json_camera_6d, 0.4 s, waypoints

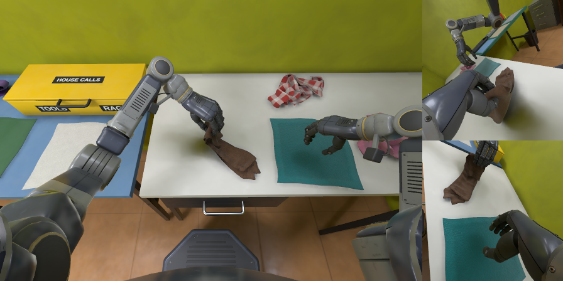R 330 17 597, 0 53 85, -71 -60 38, 40, tips 15 19 125, 21 75 125, 4 74 125, -13 75 122, -28 77 109. L -4 -32 641, 23 60 76, -87 -22 44, 7, tips 15 -40 122, 21 -61 125, 4 -62 124, -12 -60 121, -28 -62 109. Base. Head 0 58. Camera 1405, 0 -53 -85
{"right": {"position": [0.330, 0.017, 0.597], "rotation": [-0.703, 0.603, -0.376, -0.711, -0.595, 0.375], "gripper": 0.040, "thumb": [0.015, 0.019, 0.125], "index": [0.021, 0.075, 0.125], "middle": [0.004, 0.074, 0.125], "ring": [-0.013, 0.075, 0.122], "little": [-0.028, 0.077, 0.109]}, "left": {"position": [-0.004, -0.032, 0.641], "rotation": [-0.429, 0.769, -0.474, -0.873, -0.217, 0.437], "gripper": 0.007, "thumb": [0.015, -0.040, 0.122], "index": [0.021, -0.061, 0.125], "middle": [0.004, -0.062, 0.124], "ring": [-0.012, -0.060, 0.121], "little": [-0.028, -0.062, 0.109]}, "base": [0.000, 0.000, 0.000], "head": [-0.001, 1.012]}

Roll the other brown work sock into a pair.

{"right": {"position": [0.330, 0.017, 0.597], "rotation": [-0.703, 0.603, -0.376, -0.711, -0.595, 0.375], "gripper": 0.040, "thumb": [0.015, 0.019, 0.125], "index": [0.021, 0.075, 0.125], "middle": [0.004, 0.075, 0.125], "ring": [-0.013, 0.075, 0.122], "little": [-0.028, 0.077, 0.109]}, "left": {"position": [-0.004, -0.032, 0.641], "rotation": [-0.428, 0.769, -0.474, -0.873, -0.217, 0.436], "gripper": 0.000, "thumb": [0.017, -0.055, 0.116], "index": [0.020, -0.051, 0.122], "middle": [0.005, -0.055, 0.123], "ring": [-0.012, -0.056, 0.122], "little": [-0.028, -0.058, 0.109]}, "base": [0.000, 0.000, 0.000], "head": [0.001, 1.012]}
